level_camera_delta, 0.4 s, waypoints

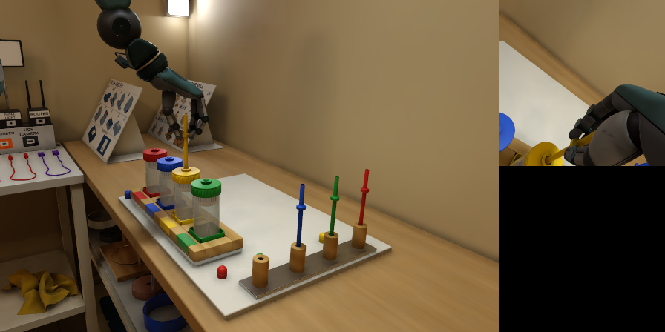R -132 177 799, 3 100 0, 91 -3 41, 8, tips 15 35 124, 21 57 125, 4 58 125. Base. Camera 418, 1 30 96, 100 -2 0

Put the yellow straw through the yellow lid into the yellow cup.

R499558499500500500492t502517495i499489496m500494498 B500500500
